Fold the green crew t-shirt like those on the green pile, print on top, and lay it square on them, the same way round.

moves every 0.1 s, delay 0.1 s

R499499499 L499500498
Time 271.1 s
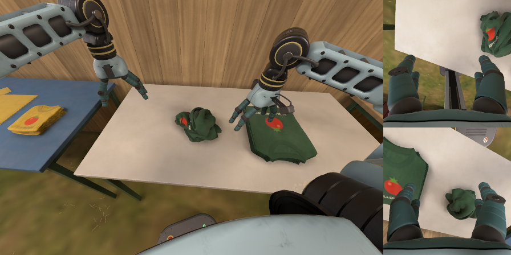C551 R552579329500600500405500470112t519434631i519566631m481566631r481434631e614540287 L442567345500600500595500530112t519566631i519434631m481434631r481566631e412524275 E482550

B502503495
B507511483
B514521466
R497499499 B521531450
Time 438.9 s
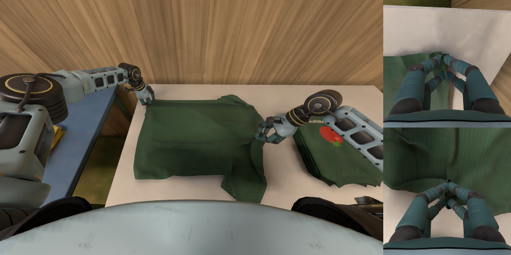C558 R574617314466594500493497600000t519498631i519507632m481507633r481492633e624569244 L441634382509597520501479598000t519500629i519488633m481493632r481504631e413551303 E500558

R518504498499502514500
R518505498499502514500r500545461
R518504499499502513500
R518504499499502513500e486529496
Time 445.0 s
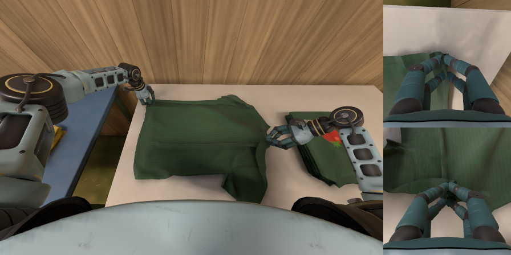C558 R587624314440580506515504599000t519498631i519507632m481507633r481492633e613589235 L441634382509597521501479598000t519500629i519488633m481493632r481504631e413551303 E500558

R504508497497511499500
R504508498497511499500
R504508498497510499500
R505508498497510498500
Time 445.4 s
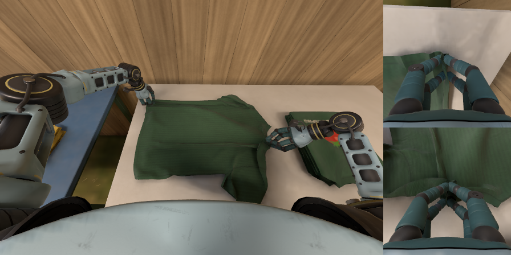C558 R589627313442581511528507596000t519498631i519507632m481507633r481492633e612590232 L441634382509597521501479598000t519500629i519488633m481493632r481504631e413551303 E500558

R505508498497510499500
R504508497498510499500
R503506498498507499500
hold
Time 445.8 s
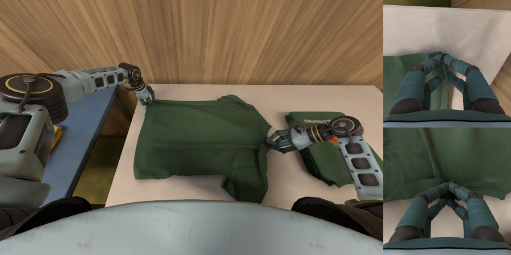C558 R591630313444582515539510592000t519498631i519507632m481507633r481492633e611591229 L441634382509597520501479598000t519500629i519488633m481493632r481504631e413551303 E500558

hold
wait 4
Rt500528479i500457463m500456462r500544463
Rt500516488i500470478m500469477r500531477
Rt500491498i500499494m500498494r500502494
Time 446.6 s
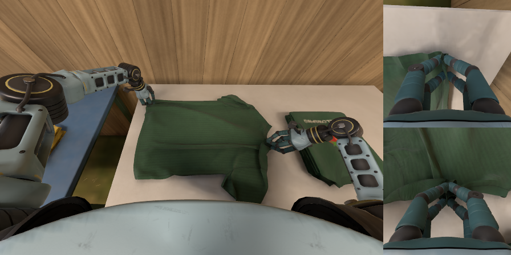C558 R591631313445582515540510591000t519498631i519507632m481507633r481492633e611591229 L441634382509597521501479598000t519500629i519488633m481493632r481504631e413551303 E500558

Rt500476500i500519498m500519498r500482498
Rt500476501i500522500m500522499r500478499
Rm500522501r500478501
Rm500510500r500490500
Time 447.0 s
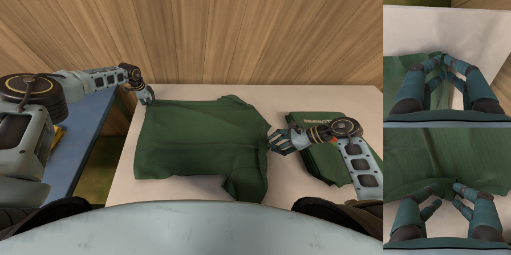C558 R591631313445582515540510591029t519476631i519522630m481523631r481477631e611591229 L441634382509597521501479598000t519500629i519488633m481493632r481504631e413551303 E500558

Rt500498500m500503500r500497500
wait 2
R501499499
R507498499
R513498499
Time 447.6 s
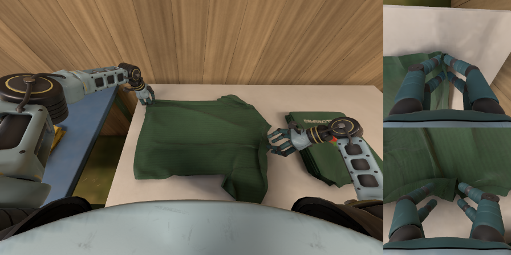C558 R591631313445582515540510591040t519472631i519528631m481529631r481471631e611591229 L441634382509597521501479598000t519500629i519488633m481493632r481504631e413551303 E500558

R518497499r500501500
R519496499500501500500
R515492499499504498500e502498502
R509487499497508495500
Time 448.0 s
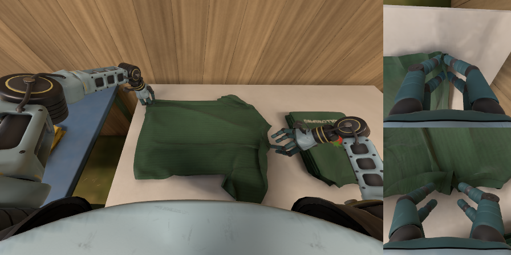C558 R596630313445582515541510591040t519472631i519528631m481529631r481472631e612590229 L441634382509597521501479598000t519500629i519488633m481493632r481504631e413551303 E500558

R503482498495511493500
R500479498493513492500
R499478498493515492500
R498478499493515492500
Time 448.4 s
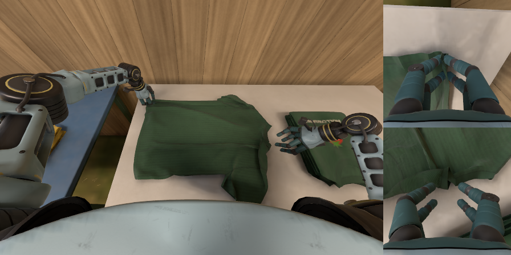C558 R599625313452586517551512585040t519472631i519528631m481529631r481472631e613589229 L441634382509597521501479598000t519500629i519488633m481493632r481504631e413551303 E500558

R498478499493515492500
R498478499493514492500
R499478499493515492500
R498478498493515492500
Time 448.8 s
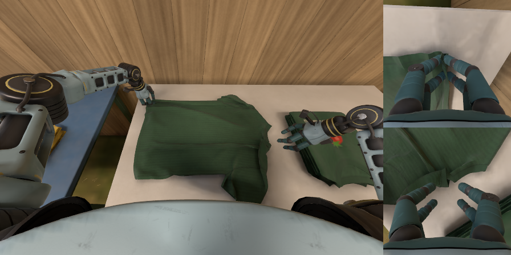C558 R599618313464592517566513574040t519472631i519528631m481529631r481472631e615586229 L441634382509597521501479598000t519500629i519488633m481493632r481504631e413551303 E500558

R499478498493515492500
R498479498494513492500
R499485499496509495500e509485508
hold
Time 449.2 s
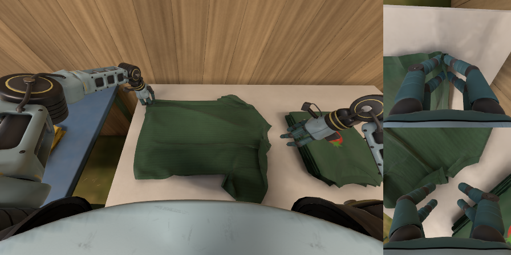C558 R599611312475596515579511560040t519472631i519528631m481529631r481472631e618582232 L441634382509597521501479598000t519500629i519488633m481493632r481504631e413551303 E500558

hold
hold
R498500498500501499500t500498500i500502500m500501500r500498500
R494501497498505496500t500495500i500505500m500504500r500495500
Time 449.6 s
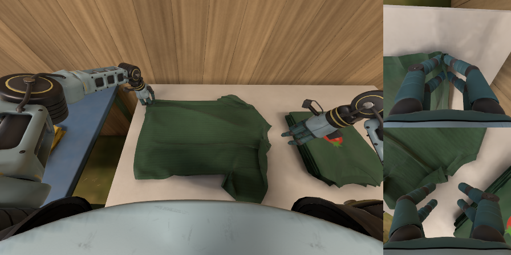C558 R599609312478597514582511557040t519472631i519528631m481529631r481472631e619579232 L441634382509597521501479598000t519500629i519488633m481493632r481504631e413551303 E500558

R489503496497510492500
R485505496496513489500
R484505496496514488500
R483505496495515487500
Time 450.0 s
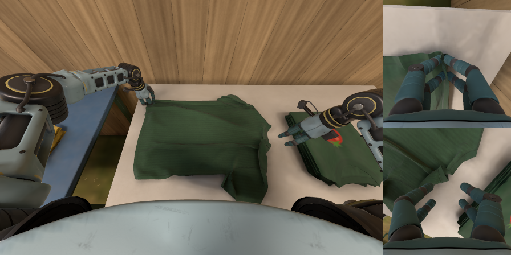C558 R596610312486598512587506549048t519468631i519532631m481532631r481468631e620578233 L441634382509597521501479598000t519500629i519488633m481493632r481504631e413551303 E500558

R483505496495515488500
R483505496495515488500
R483505496496515488500e511465528
R485505495496515488500e506473531
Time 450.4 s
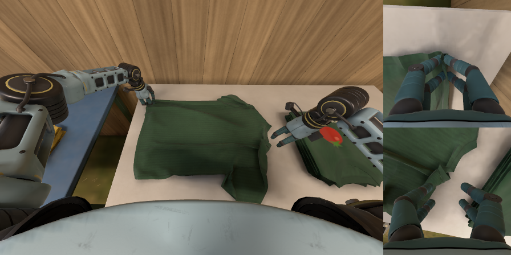C558 R591612311502600508594495533049t519467631i519533631m481532631r481467631e624570239 L441634382509597521501479598000t519500629i519488633m481493632r481504631e413551303 E500558

R486506495496516488500e497500531
R486506495495516488500e489523531
R484507495495515488500e484534532
R481509495497514488500e483530531
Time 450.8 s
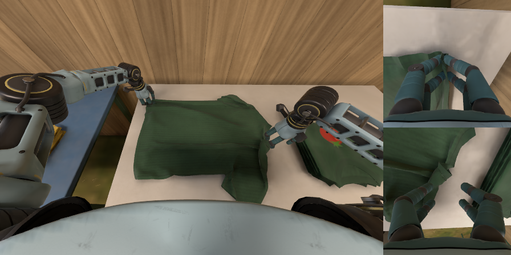C558 R587614309518598501597483516049t519467631i519533631m481532631r481467631e624567249 L441634382509597521501479598000t519500629i519488633m481493632r481504631e413551303 E500558

R479512494500513488500e484523527
R478515492502512489500e488512525
R478517491503512489500e490503526
R478518491503512490500e491496529
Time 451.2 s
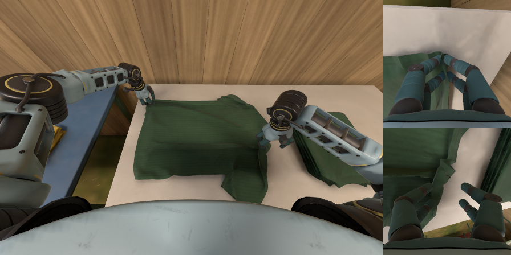C558 R581618308531595495595469501049t519467631i519533631m481532631r481467631e619575258 L441634382509597521501479598000t519500629i519488633m481493632r481504631e413551303 E500558

R480519492503512490500e491493530
R487521493502509493500e493493522
R496524495e496497511
R503526496
